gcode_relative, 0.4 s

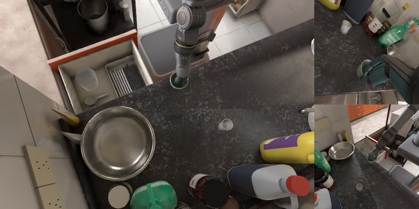R 246 413 282, -5 -7 -100, 54 84 -9, 0, tips 15 26 106, 17 36 97, 4 36 95. Camera 472 628 950, -15 -22 -96, -91 42 5

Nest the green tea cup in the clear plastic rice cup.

G91 G1 X0.1 Y-0.5 Z26.4 A0.0 B-0.1 C-0.6 S0.0
